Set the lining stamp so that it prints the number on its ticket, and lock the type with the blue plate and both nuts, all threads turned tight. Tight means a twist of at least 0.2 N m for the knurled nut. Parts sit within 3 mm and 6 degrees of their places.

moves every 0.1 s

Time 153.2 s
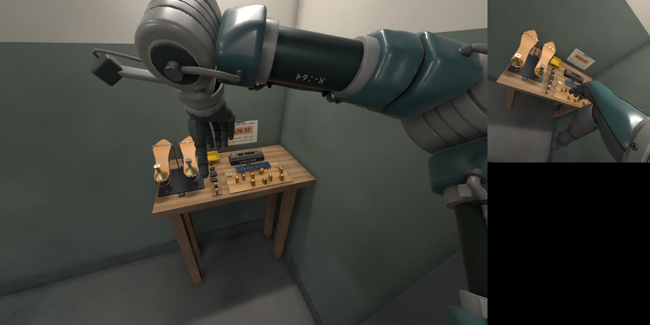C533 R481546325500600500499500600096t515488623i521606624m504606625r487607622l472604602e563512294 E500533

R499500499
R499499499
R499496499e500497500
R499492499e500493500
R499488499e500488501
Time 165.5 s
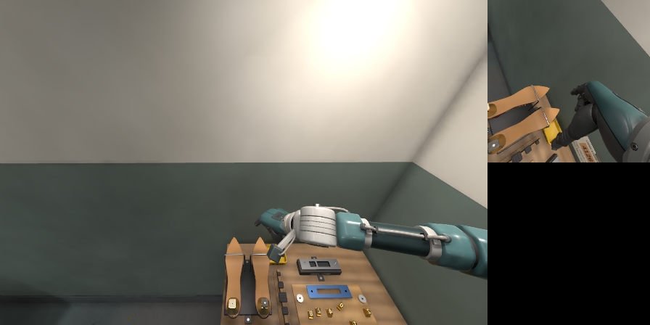C533 R519623324499600506443494582072t515488623i515606624m506544574r490540566l479539560e611564274 E500533

R505508489493505499500
R501503495497502499500
hold
hold
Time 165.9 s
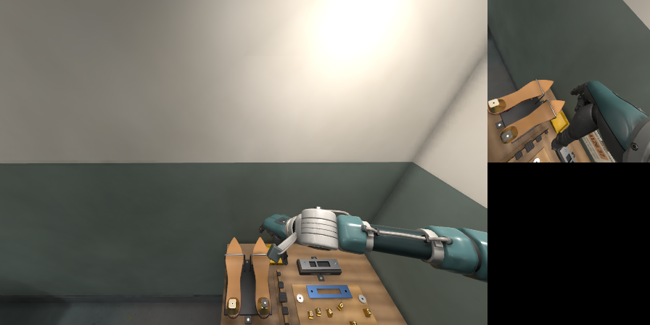C533 R521626321500600500447500585072t515488623i515606624m506544574r490540566l479539560e612565273 E500533

hold
R499499499
hold
R498498498
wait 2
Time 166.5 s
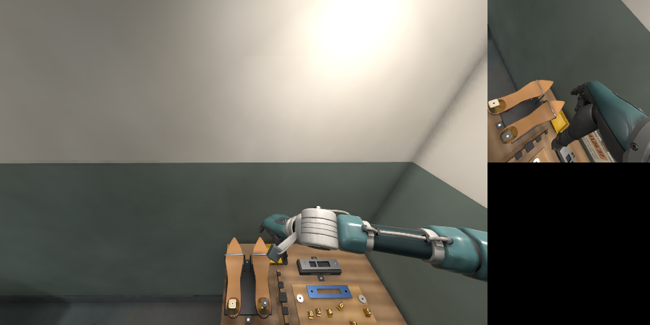C533 R521625321500600500447500585072t515488623i515606624m506544574r490540566l479539560e612564274 E500533

hold
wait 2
R498501500500499500500
R498502502500498500500e501507498
R498502504500498500500e501509498
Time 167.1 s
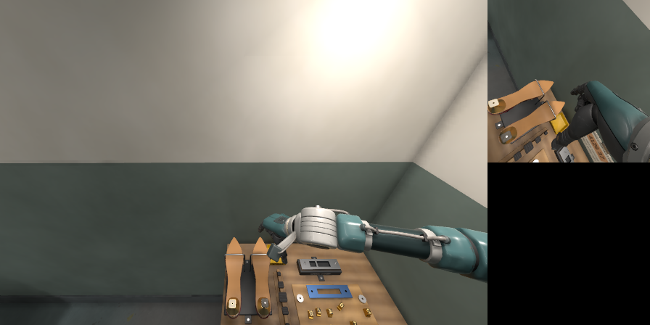C533 R521626322500600500445500584072t515488623i515606624m506544574r490540566l479539560e612565274 E500533

R498502504500498500500e500512498
R498502505500497501500e499511498
R498504506500496501500e501515496
R499505508500496501500e500518496
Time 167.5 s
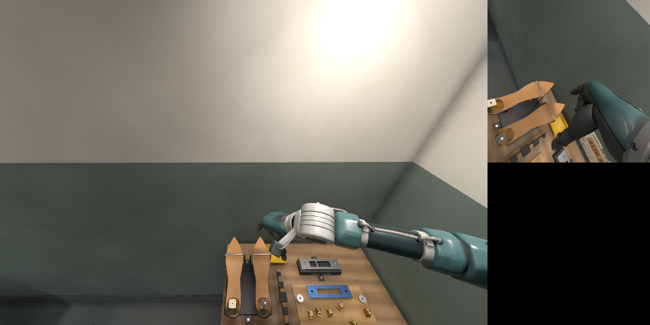C533 R520627325499600499442500581072t515488623i515606624m506544574r490540566l479539560e612570273 E500533

R501506509499496501500e500520495
R502506510500496501500e499521494
R504507510500496501500e500522492
R507509510500497502500e499523490
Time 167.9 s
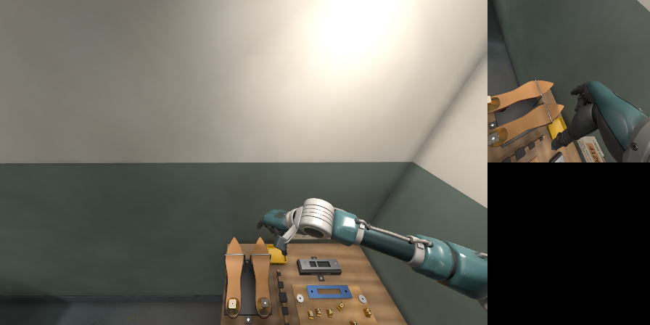C533 R522630329497600498437500578072t515488623i515606624m506544574r490540566l479539560e611579271 E500533

R510511511500497502500e500525487
R513512511500497502500e500525485
R516514510500497502500e500525483
R520515509500498502500e500524481
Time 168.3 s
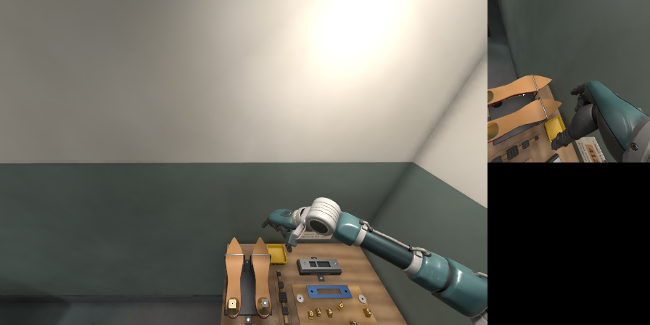C533 R528636334494600498434498575072t515488623i515606624m506544574r490540566l479539560e611589266 E500533

R525517508500499502500e500523479
R529519506500500502500e500522477
R533521504e500521475
R536522502500501501500e500519474
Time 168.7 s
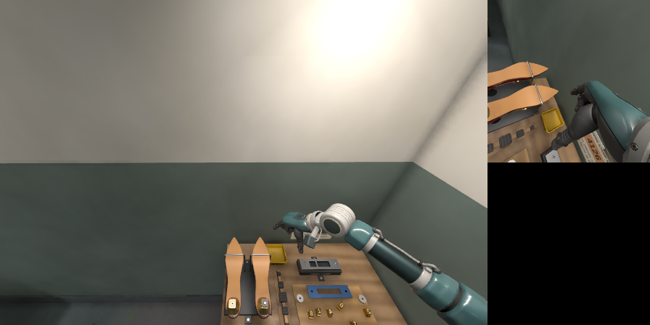C533 R541644337491600497434496575072t515488623i515606624m506544574r490540566l479539560e610599257 E500533

R539523499e500517472
R543524496501501500500e500515471
R545524493501502499500e500513470
R546523489501503499500e500510471
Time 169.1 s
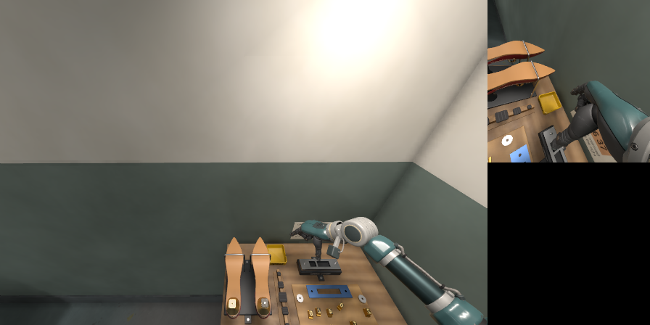C533 R559654336491600498436495577072t515488623i515606624m506544574r490540566l479539560e610605245 E500533

R546522487500503498500e500508472
R547521484500503498500e500506473
R546520483500502498500e500504474
R543518481501502497500e500502475
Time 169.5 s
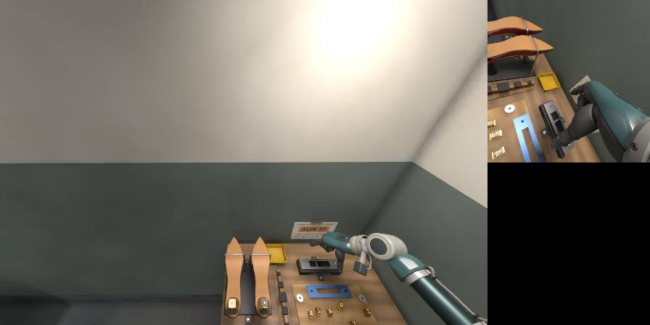C533 R579663329492600499439496579072t515488623i515606624m506544574r490540566l479539560e610608233 E500533

R540515480501503496500e500500477
R537512480500503496500e500499479
R534510481500502497500e500499483
R530509483500501497500e500499485
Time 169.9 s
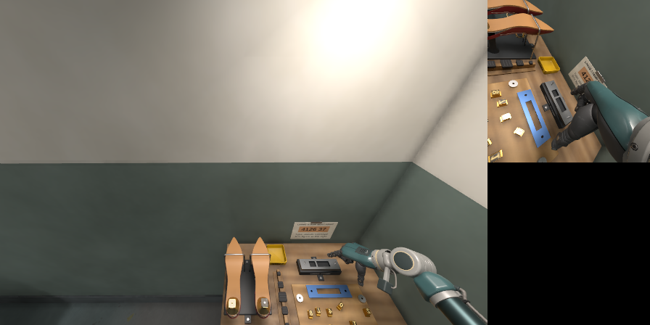C533 R594668322497600500441498581072t515488623i515606624m506544574r490540566l479539560e610608224 E500533

R525507485500501497500
R519504488500501498500
R513502490500501498500
R508501494
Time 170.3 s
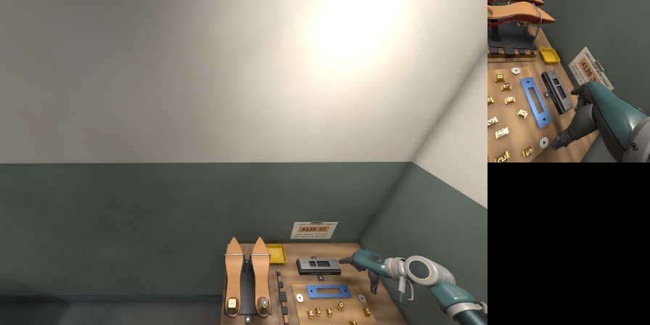C533 R602670317500600500442500582072t515488623i515606624m506544574r490540566l479539560e611606220 E500533

R503500497
hold
hold
hold
E488506
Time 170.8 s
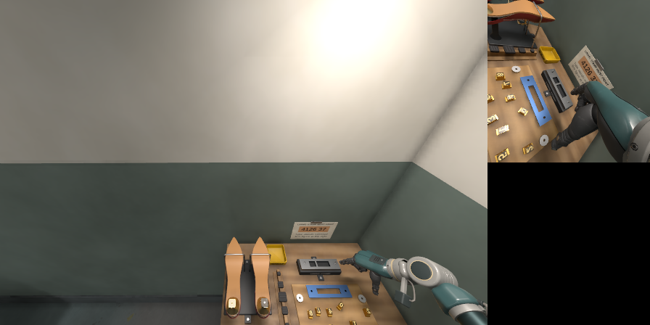C533 R603670317500600500442500582072t515488623i515606624m506544574r490540566l479539560e611606220 E500533

E462520
E428538
E397554
E379563
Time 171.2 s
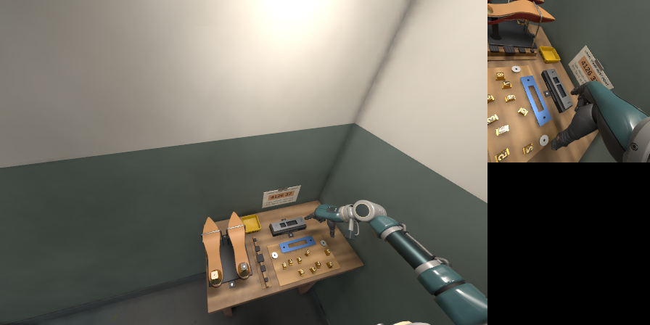C542 R572667344500600500421500562072t515488623i515606624m506544574r490540566l479539560e608603253 E483542

E379563
E397553
E431536
hold
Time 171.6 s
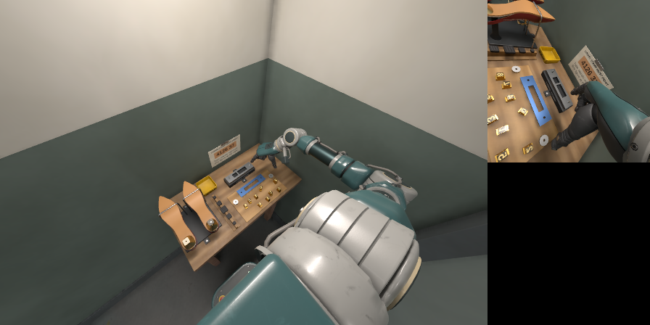C554 R520662366500600500403500525072t515488623i515606624m506544574r490540566l479539560e589598297 E460554

hold
hold
hold
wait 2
R499500494500503500500t500502500i500499500
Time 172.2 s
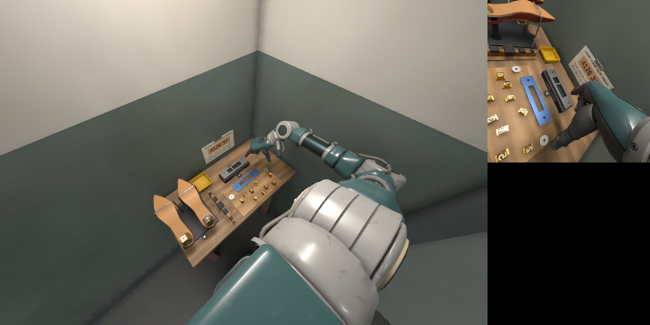C555 R516662367500600500402500522072t515488623i515606624m506544574r490540566l479539560e587598300 E458555

R497500487501508500500t500505501i500495501
R494501473500516499500t500523504i500477504m500500498r500501498l500500498
R491504460500523500500t500507501i500492501m500499500r500501500l500500499e513508465
R489512452500527500500t500507499i500493499m500500501r500500501e506524451
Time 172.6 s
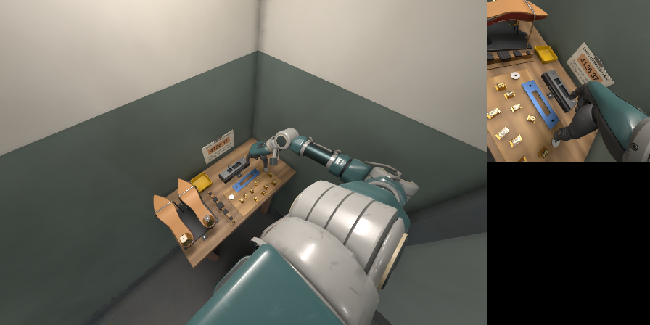C555 R514663358501600500409501541049t515503626i515589627m506544573r490540565l479539559e591599291 E458555

R489519451500529500500t500504498i500496498m500500501l500500501e494538439
R489525455501528500500t500508499i500490499e481544434
R490528461501525500500t500511500i500487500e473540435
R493529474500517500500t500512500i500487500e475528453
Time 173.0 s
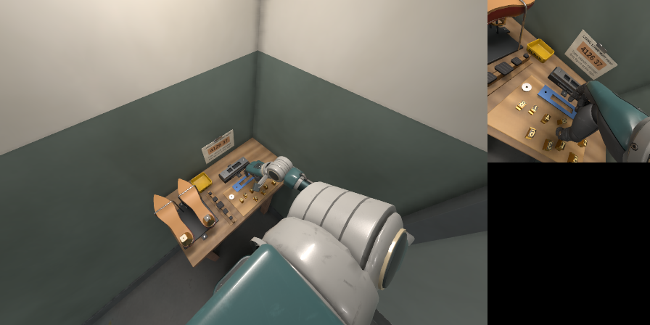C555 R509672340500600500432500573038t515510624i515581625m506544574r490540566l479539560e585615266 E458555

R497527486500508500500t500511500i500488500
R500520496t500509500i500491500
R500512499500501499500t500509500i500496500
R500505500t500503500i500498500
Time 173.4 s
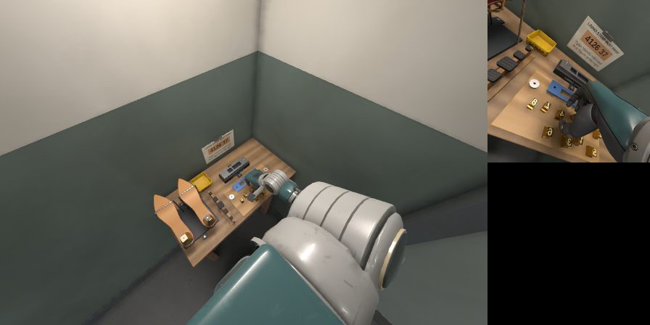C555 R509681336500600500438500578019t515523624i515569625m506544574r490540566l479539560e580620259 E458555

Rt501512497i502486496m500500498r500500498l500500498
Rt500501500i500499500m500500501r499500500l501500500
Rt500504500i500498500m500500501r499500500
Rt501514497i501489497m500500498r500501498l500501499
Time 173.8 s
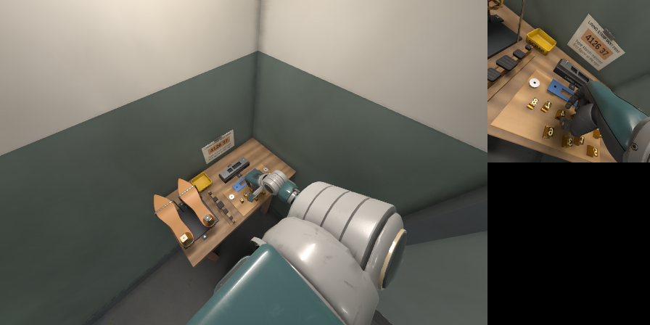C555 R509681336500600500438500578011t515528624i516564625m506543574r490540566l479539559e580620259 E458555

Rt500502500i499500500m500500499r501500500l500500501
R499500500t499494501i498507502m500500501l500500501
R498500501i498510503
hold
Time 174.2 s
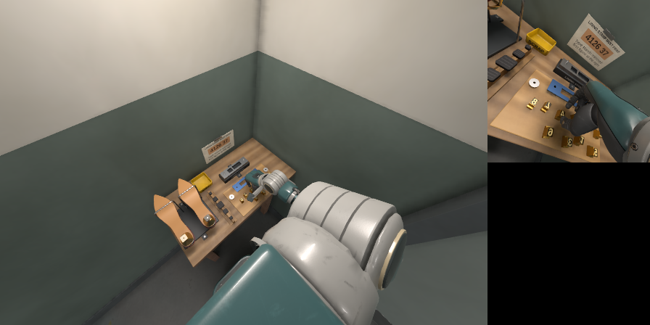C555 R509681337500600500438500578011t515528624i515565625m506544574r491540566l479539560e580620259 E458555

hold
hold
hold
R500500500
R500503500
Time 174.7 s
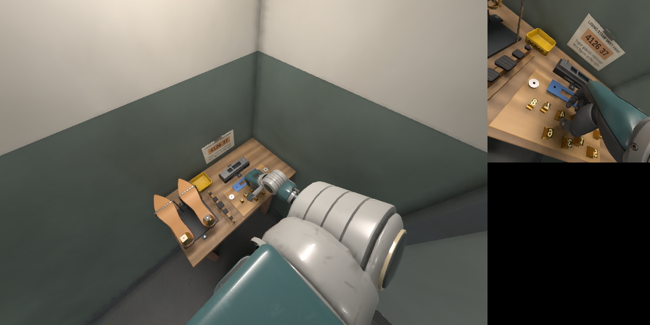C555 R509681337501600500438500578013t515527624i515566626m506544575r491540566l479539560e580620259 E458555

R500506500500499501500
R500510500
R500512500
R499510499
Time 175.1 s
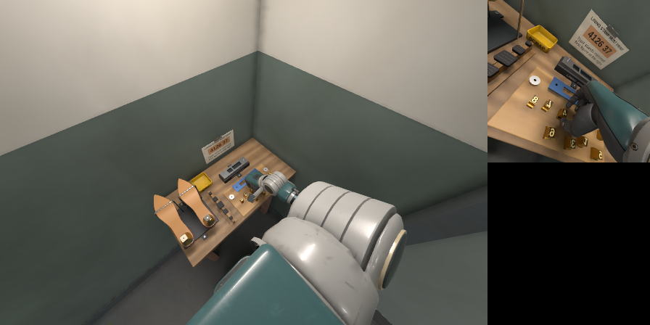C555 R509686337500600500437500578013t515527624i515566626m506544575r491540566l479539560e579620260 E458555

R499506499t500502500i500496500
R499503499t501505500i501494500
Rt500505500i501493499
Rt500504500i501493499
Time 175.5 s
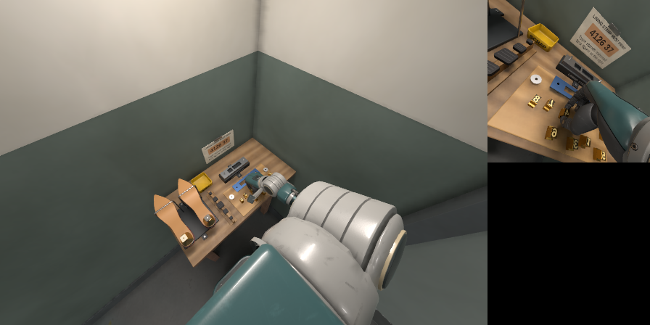C555 R509687337500600500437500578006t515531624i516560625m506544574r491540566l479539560e579621260 E458555

Rt500504500
Rt500502499i500497499
Rt501507498i501494498m500500497r499500498l500500498
Rt501511496i501490496r500500497
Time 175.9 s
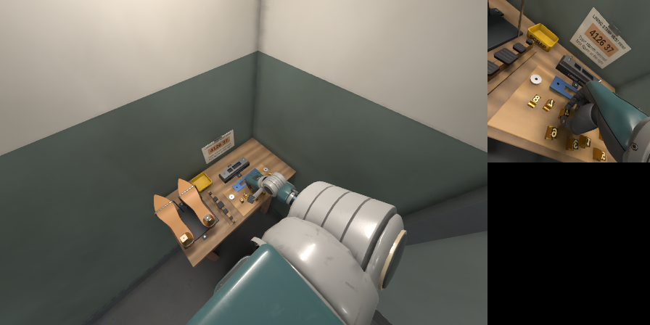C555 R509687337500600500437500578005t515531624i516559625m506544573r490540564l479539559e579621260 E458555

R500499499m500500497r500500497l501500497
R500496499t501511497i502490497m500500497r500500497
R500491500m500500497r500500497l501501497
R499483501m500500497r500500497
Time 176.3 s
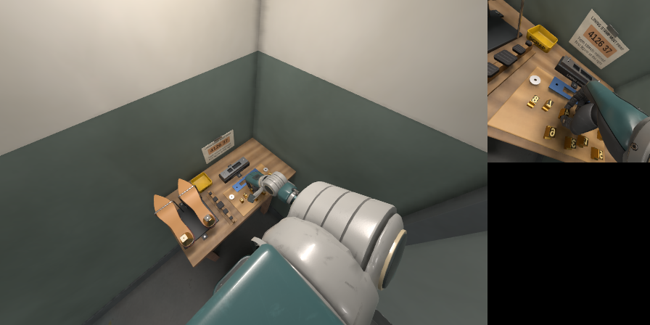C555 R509685337500600500437500578004t515532624i516558625m506544569r490540561l479540555e579620260 E458555

R498477503i501489496m500500497r500500497l500500498
R494474511m500500497r500501497l500500498
R490475521
R484481534500499499500m500500497l500501498
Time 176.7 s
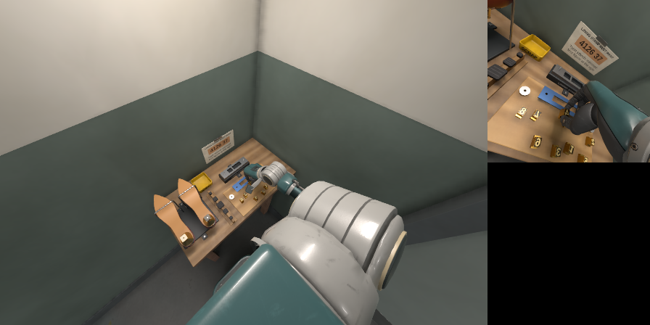C555 R506675344500600500437500578004t515532624i516558625m506544566r491541558l479540553e580620265 E458555

R481489541r499501499
R480495546500499500500
R480498546m500501498r500501499l500501499
R481498545501498500500
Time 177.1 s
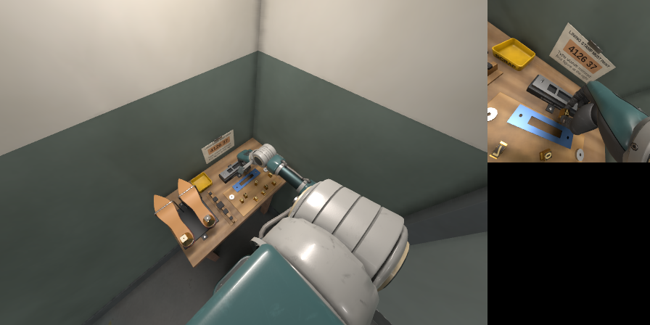C555 R498673362500600500436500577004t515532624i516558625m506545563r490542556l478541551e572622282 E458555

R482498541
R486499532r499501499
R490499521
R496499510
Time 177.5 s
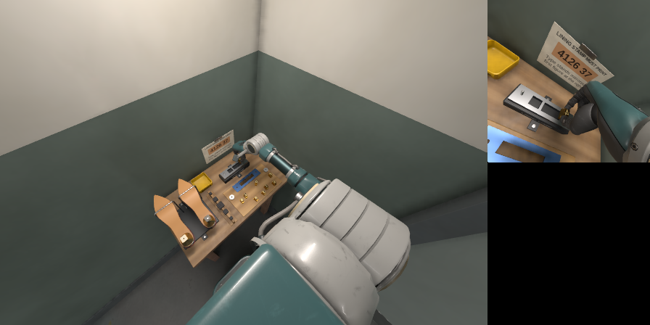C555 R493673374500600500435500576005t515532624i516558625m506545563r490542556l478542551e564621294 E458555

R499500502
R500501499
hold
hold
R500500498
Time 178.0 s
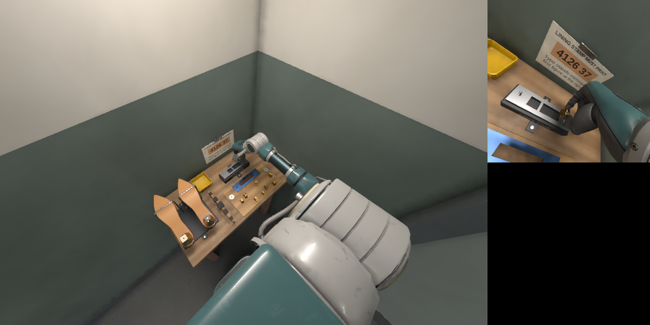C555 R493673375500600500435500576005t515532624i516558625m506545563r490543556l478542551e563621295 E458555

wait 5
R500499498
hold
hold
hold
hold
R499500498501499501500
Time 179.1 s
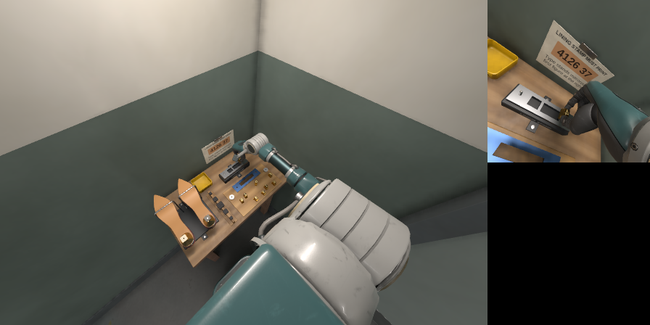C555 R493674375500600500435500576005t515532624i516558625m506545563r490543556l478542551e563622295 E458555

R499502498
R500504498501500501500
R499505498
R500505499
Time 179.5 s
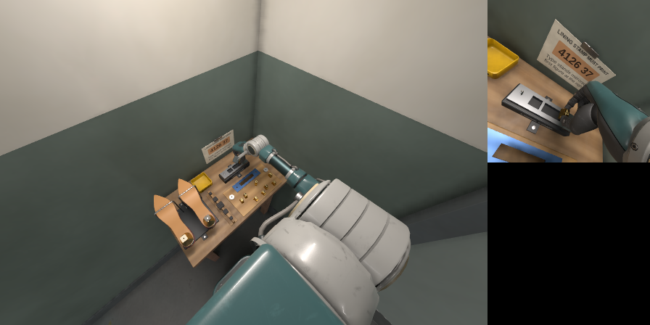C555 R493675375499600501434498575005t515532624i516558625m506545563r490543556l478542551e563622294 E458555

R500505499
R500504499
R499504498
R500504499
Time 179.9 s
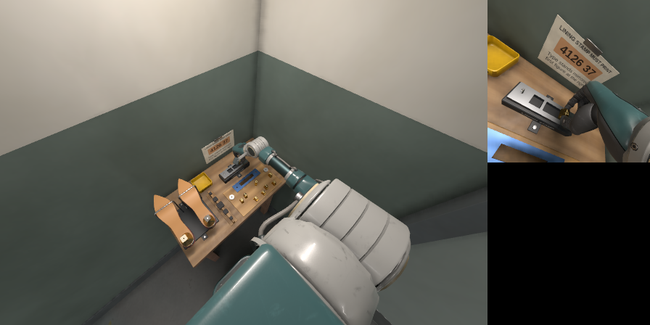C555 R493678375499600501434498575005t515532624i516558625m506545563r490543556l478542551e562623293 E458555

R500505499
R501505499
R500504499
R501504499
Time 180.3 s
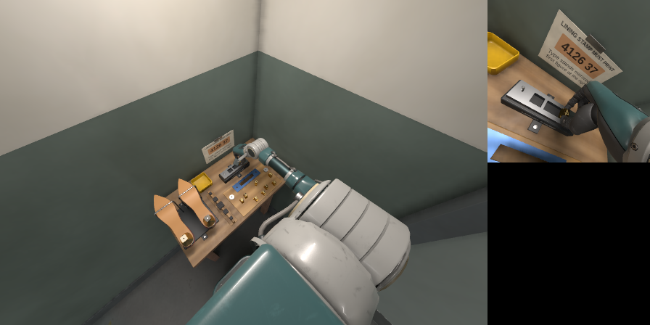C555 R493680375499600501434498575005t515532624i516558625m506545563r490543556l478542551e562623293 E458555

R500503499
R500502498
R500501498
hold
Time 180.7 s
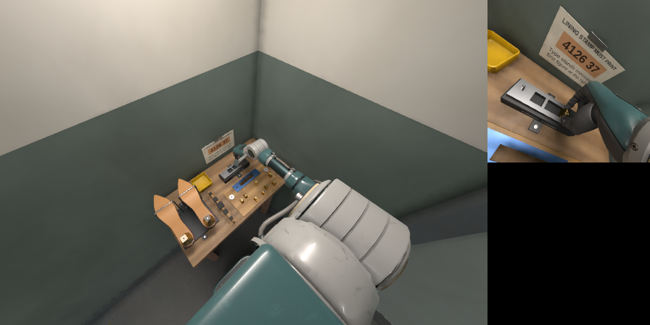C555 R493681375499600502434498575005t515532624i516558625m506545563r490543556l478542551e562623293 E458555

hold
hold
Rt501505499i501495499
Rt500499500i500499500
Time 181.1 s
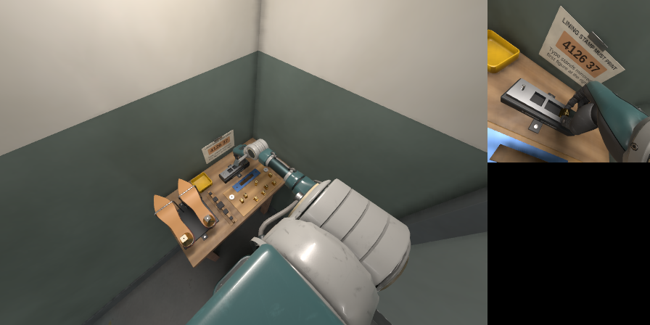C555 R493681375499600501434498575005t515532624i516559626m506545563r490543556l478542551e562623293 E458555

Ri500501500
Rt500498500i500501500
Rt500498500i500502500
Rt500497500i499502500
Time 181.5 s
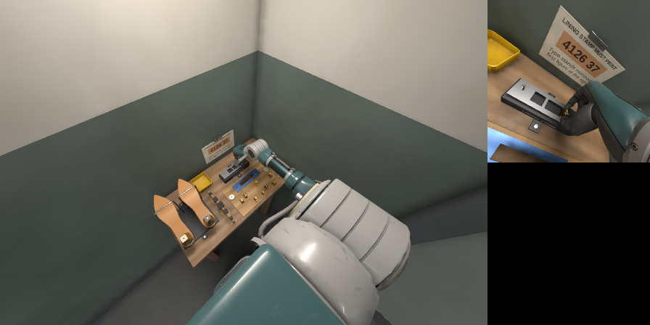C555 R493681375499600501434498575009t515529624i516561626m506545563r490543556l478542551e562623293 E458555

Ri499503499
Ri499504500m500500502r500499502l500499501
Ri500504500m500499505r500499504l501498503
Rm500497506r500498507l501497504
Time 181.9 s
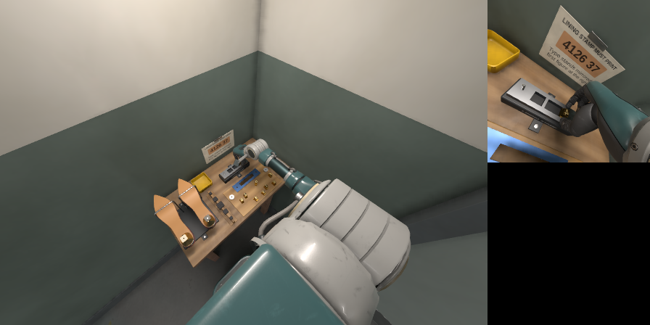C555 R493681375499600501434498575012t515528624i515566625m507544566r490541559l478540553e562623293 E458555

R500497499m500500505l501499505
R500493499499500499500m500501504r500500504
R500488498498498499500m500501504r500500502l500500503
R501483497499494499500m500500502r500500502
